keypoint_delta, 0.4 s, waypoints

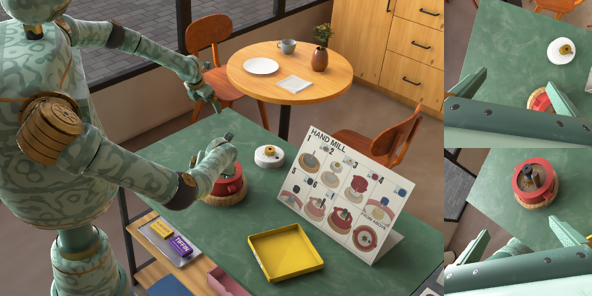R -38 1026 1241, -18 79 59, 96 26 -6, 110. L -54 1024 1639, 29 91 30, 71 0 -71, 110. Base. Camera 2034, 0 60 80, 100 0 0

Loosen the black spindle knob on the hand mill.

R464473559537546480546477501 L500499500 B500500500
